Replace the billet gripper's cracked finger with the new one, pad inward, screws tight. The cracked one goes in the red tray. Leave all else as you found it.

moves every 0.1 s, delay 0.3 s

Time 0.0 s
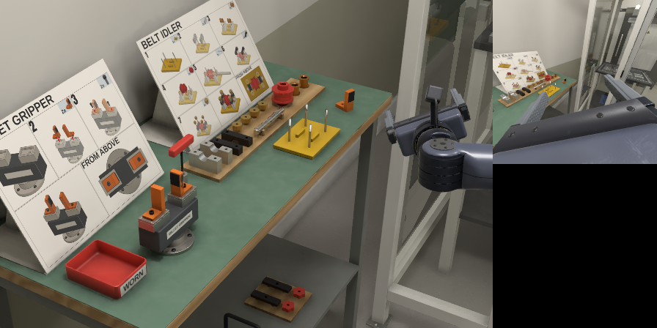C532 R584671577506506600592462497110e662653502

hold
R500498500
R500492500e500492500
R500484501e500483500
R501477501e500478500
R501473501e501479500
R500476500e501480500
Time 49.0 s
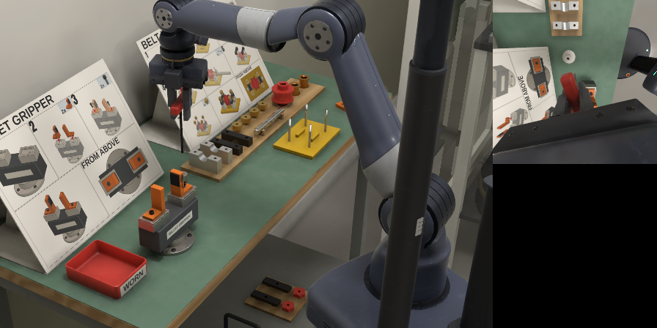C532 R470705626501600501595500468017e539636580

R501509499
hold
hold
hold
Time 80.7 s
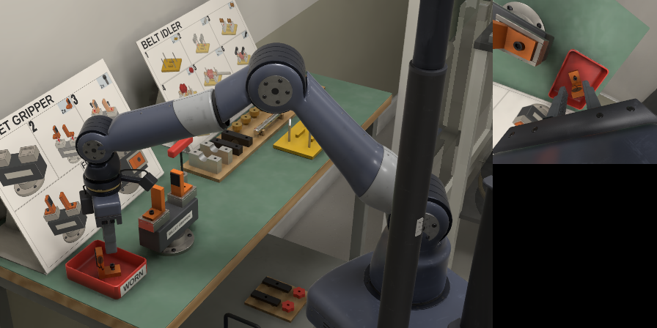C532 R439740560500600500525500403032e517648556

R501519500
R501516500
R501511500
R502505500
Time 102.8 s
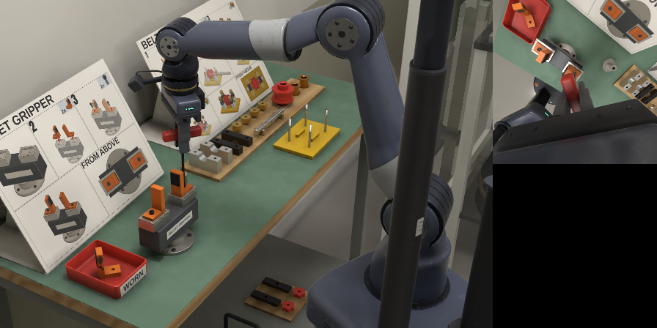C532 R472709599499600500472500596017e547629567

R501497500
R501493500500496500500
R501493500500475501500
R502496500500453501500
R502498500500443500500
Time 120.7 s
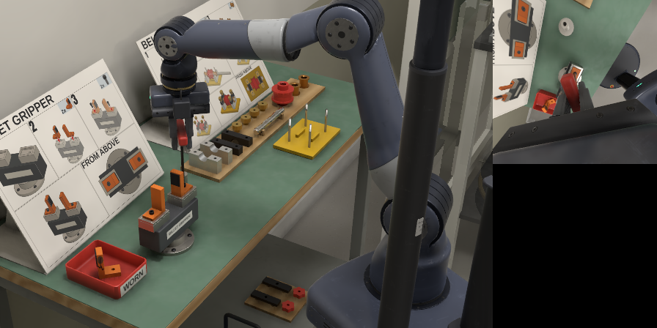C532 R472708599500600501593500537017e547629567

R502505500500492500500
R502504500500522500500
R502501501500545500500
R501500500500555500500
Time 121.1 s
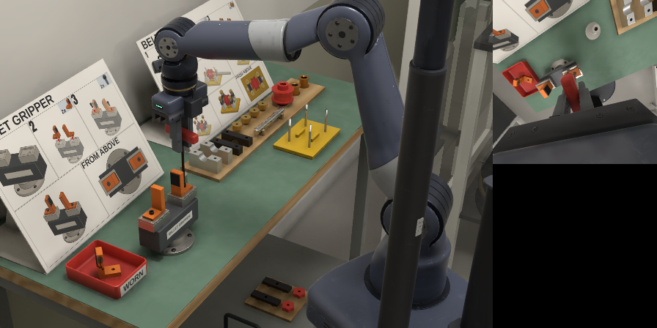C532 R472709599499600501564499577017e547629567

R501500500500558499500
R501500500500557499500
R502500500500558500500
R502500500500557500500
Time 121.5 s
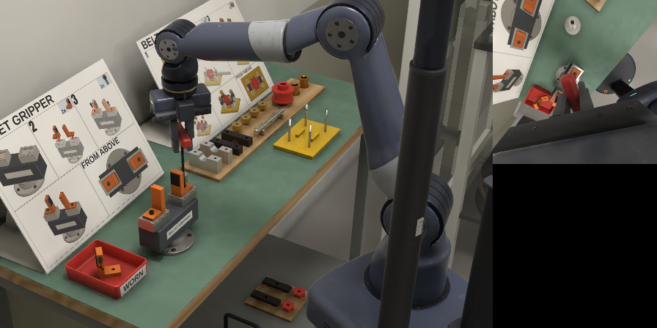C532 R472709599500600501597500523017e547629567

R502500500500557500500
R501500500500558500500
R501500500500558500500
R501500500500557500500
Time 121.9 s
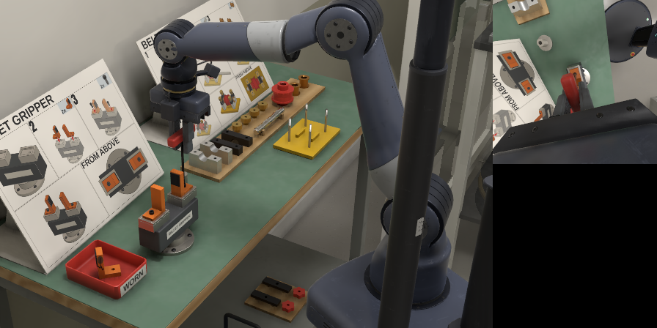C532 R472709599501600501574500433017e547629567

R501500500500558500500
R501500500500556500500
R501500500500557500500
R501500500500558500500
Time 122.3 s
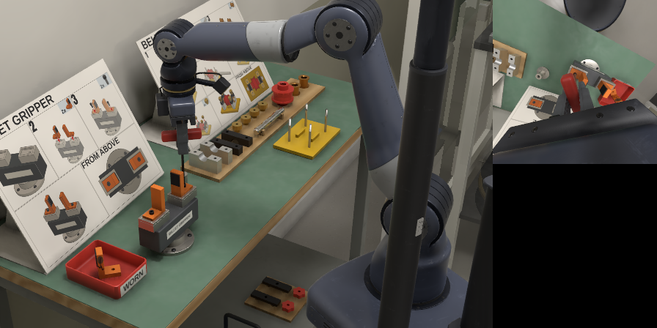C532 R472709599501600500497500400017e546629567

R501500500500558500500
R501500500500557500500
R501500500500557500500
R501500500500557500500
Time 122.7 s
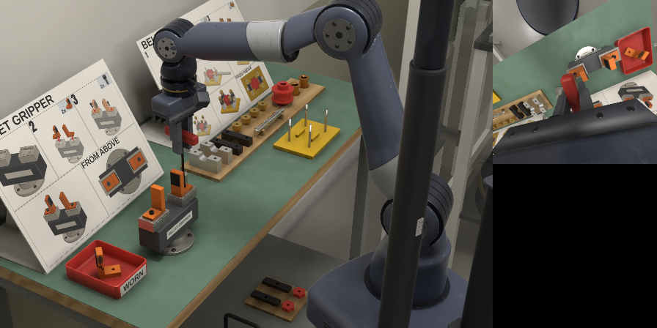C532 R472709599501600499430500429017e546629567

R501500500500553500500
R501500500500533500500
R501500500500512500500
hold
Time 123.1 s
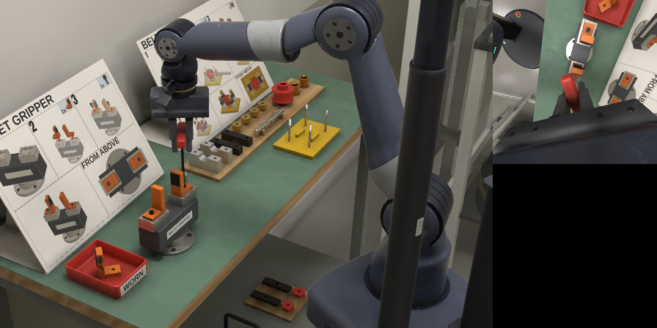C532 R472709599500600499401500515017e547629567

hold
R502497500
R502493500500496500500
R502493500500476501500
R501496500500454501500
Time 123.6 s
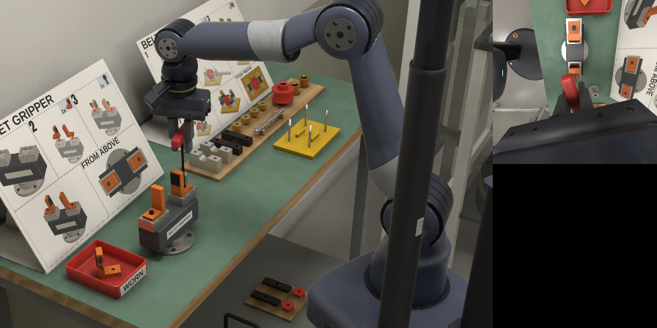C532 R472709599500600499403500525017e547629567

R501498501500445500500
R501499501500444500500
R501500500500443500500
R501500500500442500500
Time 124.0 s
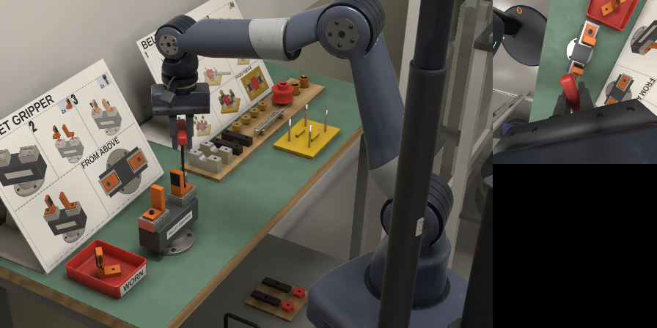C532 R472707599500600499402499480017e547629567

R501499500500443500500
R502499500500443500500
R502499500500443501500
R502500500499443501500
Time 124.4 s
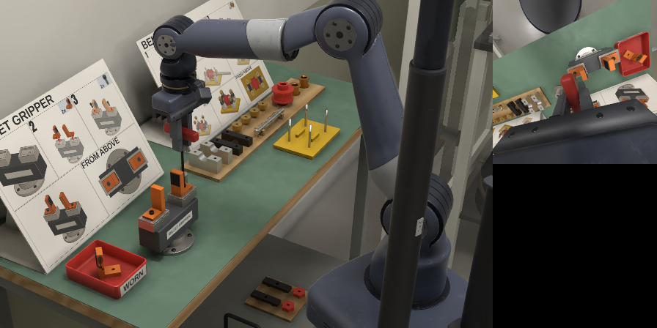C532 R472708599501600499451500413017e547629567

R501500500500443500500
R501499500500443500500
R501499500500443500500
R501499501500443501500
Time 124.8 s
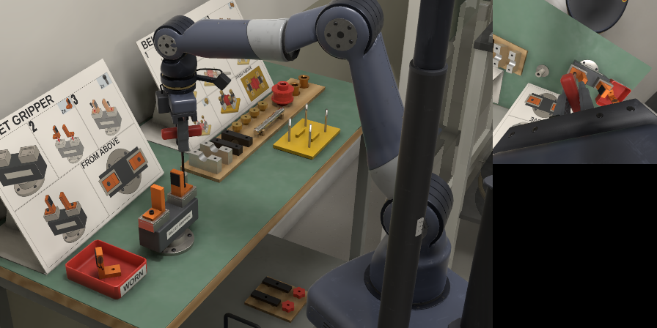C532 R472708599501600500534499406017e547629567

R501500500500442501500
R501499500500442500500
R501499500500443500500
R501499500500442501500
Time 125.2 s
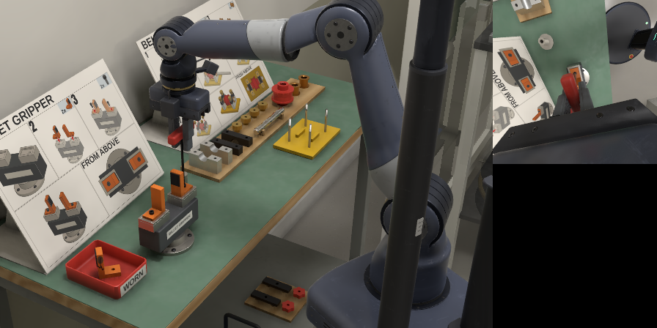C532 R472708599501600501593500464017e547629567

R502499500500443501500
R502500500500447500500
R501503500500467500500
R501505500500492500500
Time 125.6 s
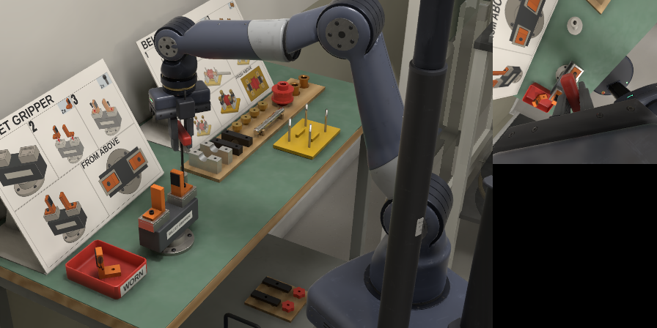C532 R472708599500600501588500548017e547629567

R502504500500521500500
R502501501500542500500
R502500501500552500500
R501500500500554499500
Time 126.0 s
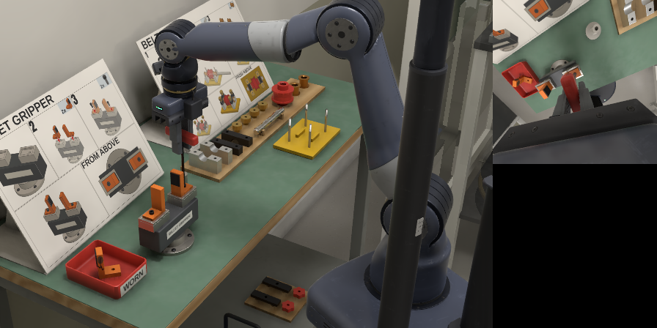C532 R472709599499600501573500569017e547629567

R501500500500554499500
R502500500500553500500
R502500500500554500500
R502500500500555500500
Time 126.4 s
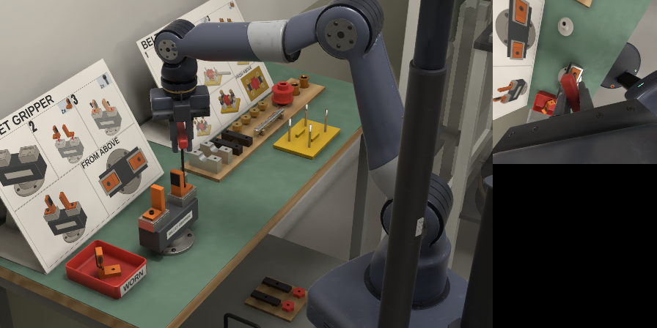C532 R472709599501600501600499497017e547629567

R501500500500554499500
R501500500500553500500
R501500500500553500500
R501500500500554500500
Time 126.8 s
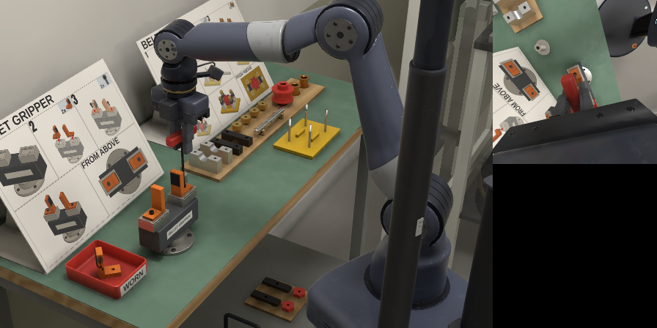C532 R472709599501600501573500432017e547629567

R501500500500554500500
R501500500500553500500
R501500500500554500500
R501500500500554500500
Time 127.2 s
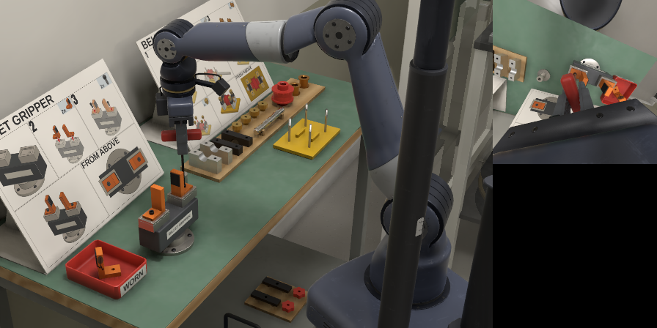C532 R472709599501600500492500400017e546629567

R501500500500554500500
R501500500500554500500
R501500500500554500500
R501500500500551500500
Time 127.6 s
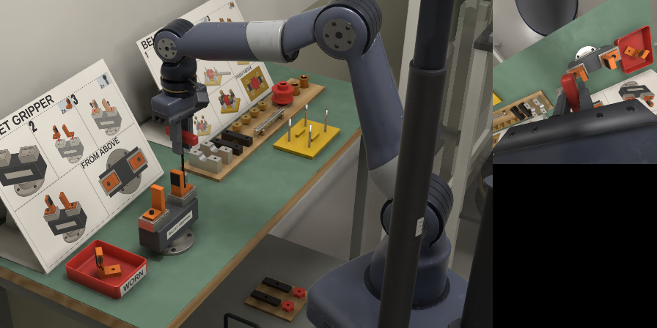C532 R472709599501600499422500437017e546629567

R501500500500532500500
R501500500500511500500
hold
hold
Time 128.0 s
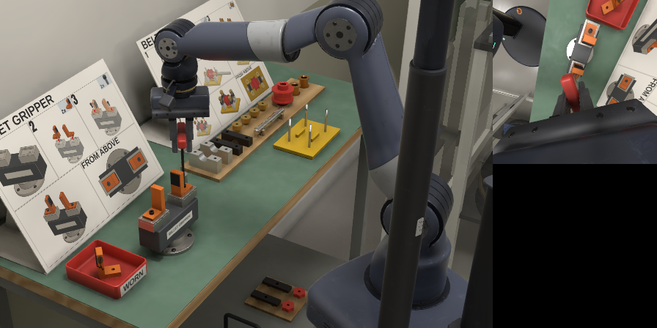C532 R472709599500600499400500497017e547629567

R501500500500515500500
R501500501500530500500
R501500501500536500500
R501500501500536500500
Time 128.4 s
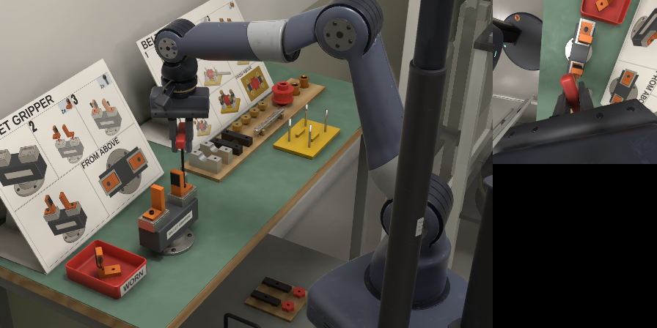C532 R472709599500600499400500503017e547629567

R501500500500536500500
R501500500500534500500
R501500501500522500500
R501500501500510500500
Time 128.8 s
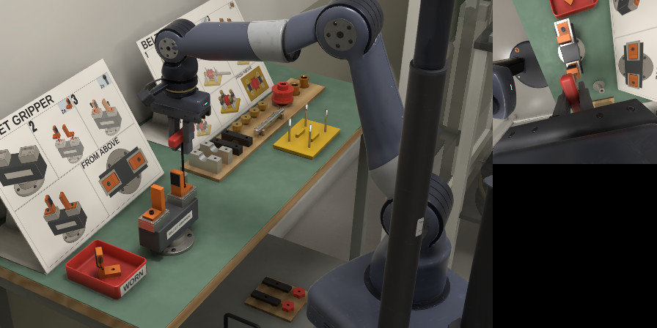C532 R472709599500600499415500552017e547629567

hold
hold
R501499501500490500500
R501497501500479501500
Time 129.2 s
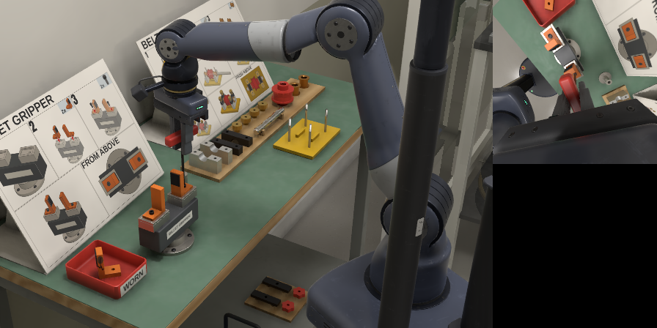C532 R472709599499600499430500572018e547629567

R501493501500483501500
R501488502501493501500
R500484509501497501500
R499482520501496501500
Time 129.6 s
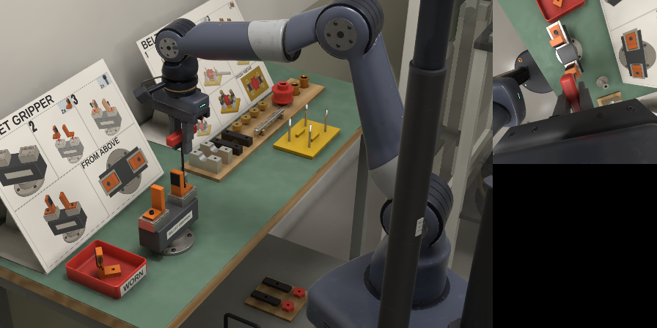C532 R472709599499600499418500558017e547629567

R498491537500497500500
R497502550
R497509557499499499500
R497513555500498499500
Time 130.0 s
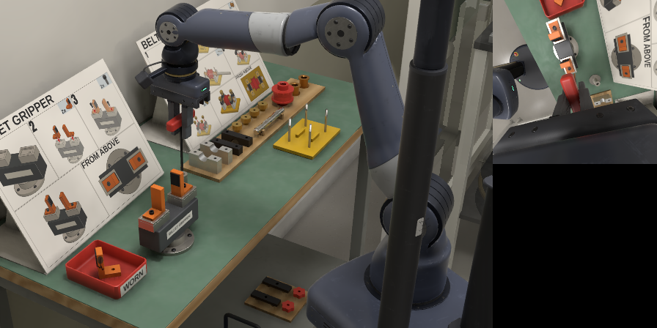C532 R471702606498600500415498553017e547629568

R498522540500498500500
R499529525
R500525511
R501517503501500500500
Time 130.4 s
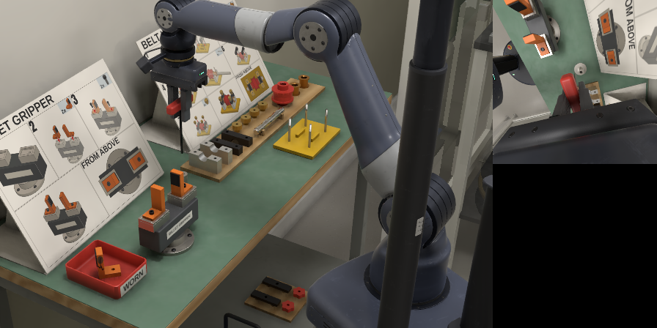C532 R469707629500600499414500551017e539637581

R502508499
hold
hold
hold
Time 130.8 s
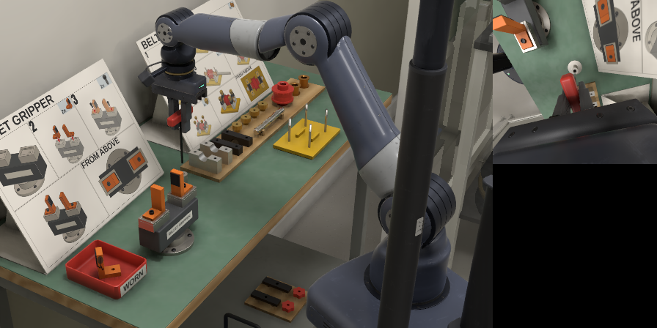C532 R469717633500600499413500550017e536641586

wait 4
R501503500
R501508499
R502511499
R502512500500500501500
R502514500
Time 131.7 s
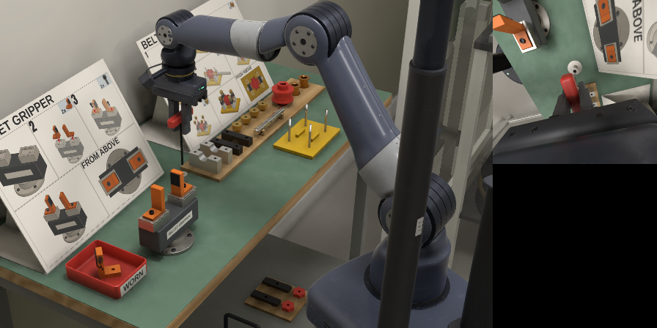C532 R469719633500600499413500550017e535641586

R501515500
R501518499
R502522499
R501519500
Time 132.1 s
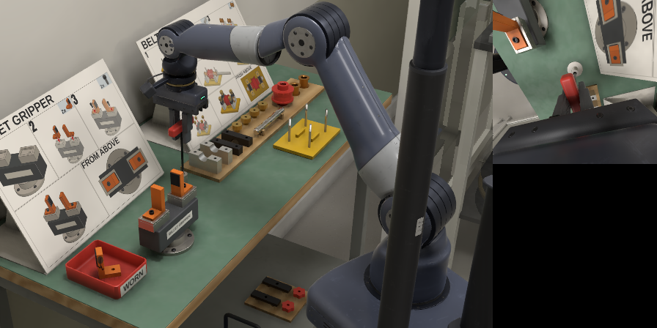C532 R469725633499600499413500550017e535642587

R501513500
R502506499
hold
R501499500
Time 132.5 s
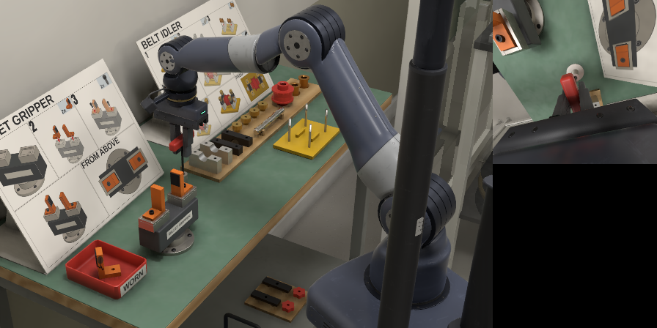C532 R469733633499600499413500550017e533644588

R501499500
R501499500500500500525
hold
hold
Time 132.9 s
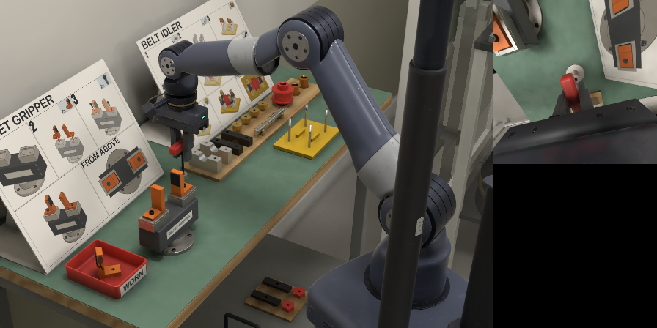C532 R469735633499600499413500550017e533644588

hold
hold
hold
hold
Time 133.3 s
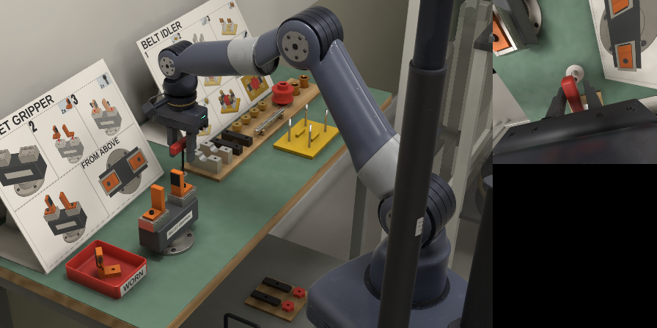C532 R469735633499600499413500550039e533644588

hold
R501494500
R501486500
R502474499
R504465498
R513461491
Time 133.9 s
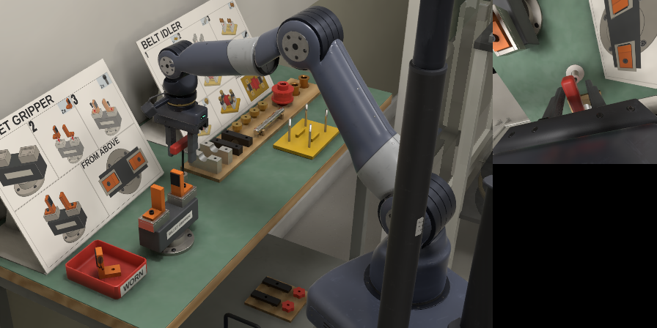C532 R469733633499600499413500550042e533643587

R523461484
R529468479
R528478480
R521487485
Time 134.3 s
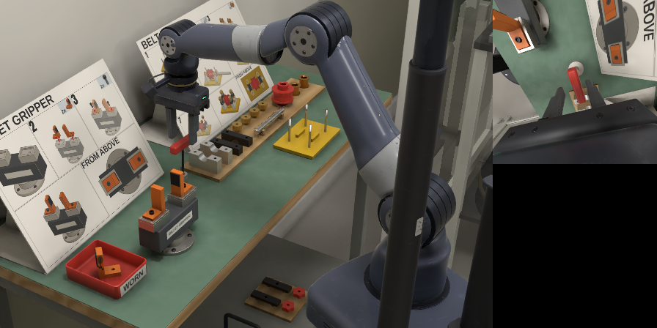C532 R471721632499600499413499550042e537639584

R514492491
R506496496
hold
hold
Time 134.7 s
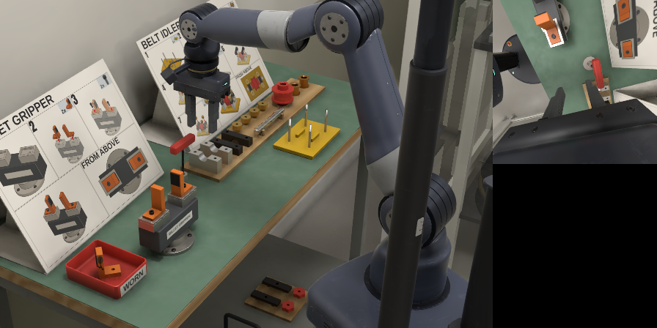C532 R482710624499600499413499550042e548631576

hold
hold
hold
hold
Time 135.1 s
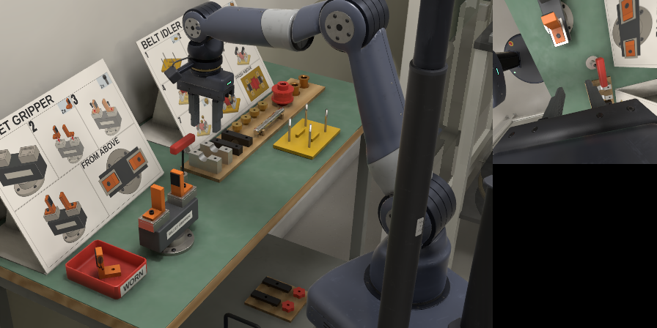C532 R483710623499600499413500550042e550630575

hold
hold
hold
hold
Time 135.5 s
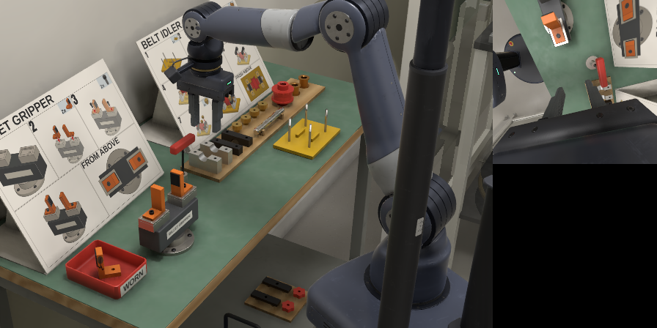C532 R483710623499600499413500550042e550630576

hold
hold
